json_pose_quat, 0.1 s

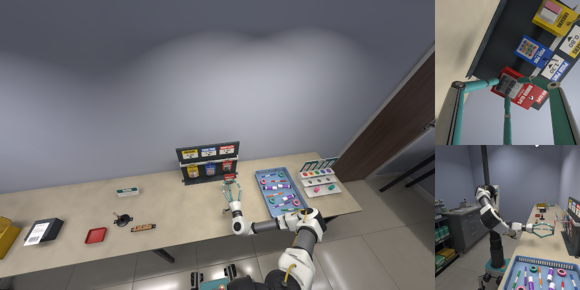R 601 -186 145, 100 0 -3, 3 -1 100, 50, tips 0 -30 199, 28 16 199, -27 16 199. Base. Camera 65 -22 1100, 69 -10 -72, -15 -99 0
{"arm": {"position": [0.601, -0.186, 0.145], "rotation": [0.490, 0.509, 0.507, 0.493], "gripper": 0.050, "thumb": [0.000, -0.030, 0.199], "index": [0.028, 0.016, 0.199], "middle": [-0.027, 0.016, 0.199]}, "base": [0.000, 0.000, 0.000]}

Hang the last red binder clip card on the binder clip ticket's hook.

{"arm": {"position": [0.607, -0.193, 0.156], "rotation": [0.508, 0.488, 0.494, 0.510], "gripper": 0.035, "thumb": [0.000, -0.026, 0.198], "index": [0.017, 0.012, 0.197], "middle": [-0.015, 0.012, 0.197]}}
